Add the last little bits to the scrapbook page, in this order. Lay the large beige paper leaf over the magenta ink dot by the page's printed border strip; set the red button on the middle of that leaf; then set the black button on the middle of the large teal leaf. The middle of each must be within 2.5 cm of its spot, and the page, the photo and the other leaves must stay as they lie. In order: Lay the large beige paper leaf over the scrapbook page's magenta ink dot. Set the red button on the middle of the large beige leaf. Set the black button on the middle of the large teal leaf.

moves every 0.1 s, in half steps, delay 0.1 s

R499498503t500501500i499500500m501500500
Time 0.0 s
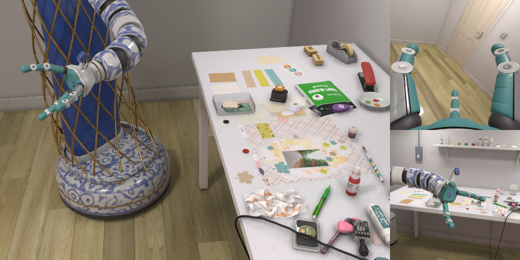C534 R403639493433507426426507567142t500418647i571541647m429541647e438632611

R506496498499496503500t500512500i490494500m510494500
R514494491499488504500
R529492481499478509500t500511500i491495500m509495500
R541490473498466513500t500507499i491495499m509495499
R550488467498460518500t500506500i491495500m509495500
R556488465499456520500t500505500i491495500m509495500
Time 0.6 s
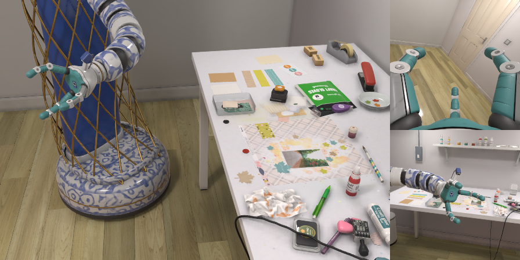C534 R408638490443504418418503557117t500433647i557533647m443533647e435634613

R557488465499454522500t500506500i490494500m510494500
R560488466499454522500t500507500i490494500m510494500
R561486468501454521500t500508500i490494500m510494500
R559486470501454521500t500508500i490494500m510494500
R560486472502454523500t500508500i490494500m510494500
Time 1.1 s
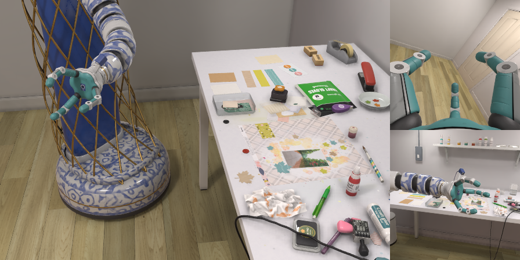C534 R421636481470497405405490530088t500443647i543525647m457525647e428636614

R563488473502454523500t500508500i490494500m510494500
R566488476502454523500t500508500i495498500m505497500
R566486476502454523500t500511500i495497500m505497500
R568486478502454525500t500512500
R567484478504454524500t500503499i494496498m506497498
